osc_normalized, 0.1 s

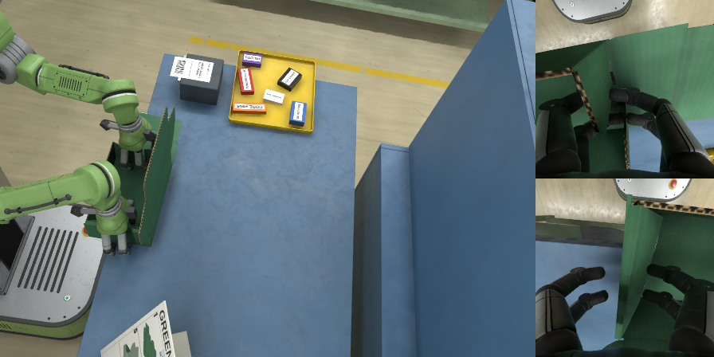R 395 -122 853, 13 -1 -99, -10 99 -2, 52, tips 19 -32 131, 18 37 136, -18 32 131, -18 -31 131. L 390 118 830, 18 -3 -98, 21 98 1, 0, tips 19 -13 127, 18 -26 133, -18 -6 129, -18 10 128. Base. Camera 641 -627 2064, 6 52 -85, 99 11 13

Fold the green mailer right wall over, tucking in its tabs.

[0.025, -0.002, 0.033, -0.058, -0.119, 0.198, 0.19, 0.000, 0.000, 0.000, 0.000, 0.000, 0.000, 0.000, 0.000, 0.000, 0.000, 0.000, 0.000, 0.000, 0.000, 0.000, 0.000, 0.000, 0.000, 1.00, 0.000, 0.000, 0.000, 0.000, 0.000, 0.000, 0.000, 0.000, 0.000, 0.000, 0.000, 0.000, 0.000, 0.000, 0.000]
